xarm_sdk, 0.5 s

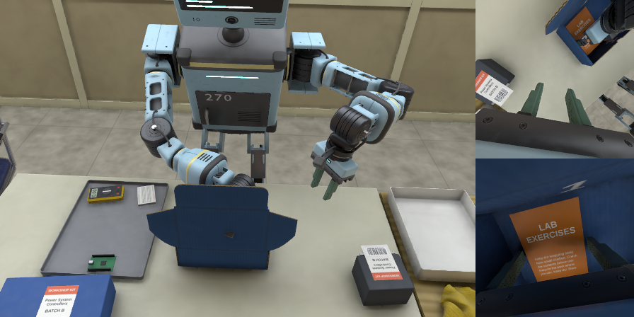R 559 44 20, 1 0 -100, 1 -100 0, 110. L 558 261 247, -1 -17 -99, -82 -56 10, 40. Base. Camera 1314 71 934, -78 -3 -62, -5 100 1
right.set_servo_cartesian([558.6, 43.8, 20.0, 180.0, -0.4, 0.6])
right.set_gripper_position(850)
left.set_servo_cartesian([558.0, 261.5, 246.8, 174.0, -7.9, -54.8])
left.set_gripper_position(309)
base.move(0.0, 0.0, 0.0)

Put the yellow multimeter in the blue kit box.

right.set_servo_cartesian([550.4, 11.9, 131.1, 180.4, 0.0, -2.9])
right.set_gripper_position(626)
left.set_servo_cartesian([557.9, 261.5, 246.9, 174.0, -7.9, -54.8])
base.move(0.1, 0.0, 0.0)
